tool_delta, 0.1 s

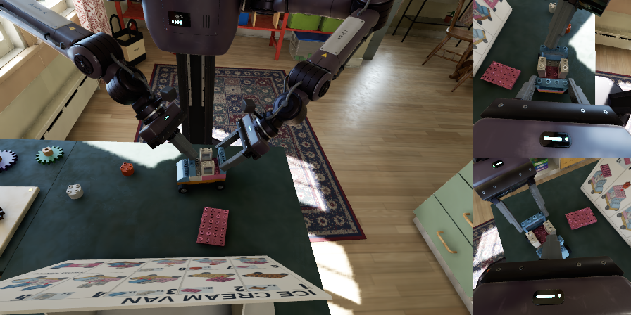R -67 444 430, 67 70 -24, -33 -1 -94, 0. L 12 466 452, -71 69 -14, -19 1 98, 63. Base. Camera 553, 7 72 69, 99 -10 0

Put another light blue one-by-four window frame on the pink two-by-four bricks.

R499500501500500500500 L495500503500498500490 B500500500
